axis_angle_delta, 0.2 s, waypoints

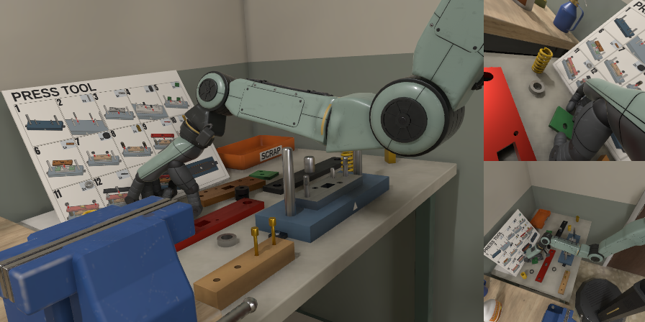R 424 534 -1, 0 0 -100, 18 98 0, 30, tips 22 22 129, 22 90 131, 7 53 90, -13 49 80. Base. Camera -389 382 306, 97 0 -24, -2 -100 -8

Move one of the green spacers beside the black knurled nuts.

position: 0.0 0.0 -0.2; rotation: 0.57 -0.74 -0.36 0.1; gripper: 3.0; thumb: 0.0 0.0 0.0; index: 0.0 0.0 0.0; middle: 0.0 0.0 0.0; ring: 0.0 0.0 0.0
base: 0.0 0.0 0.0
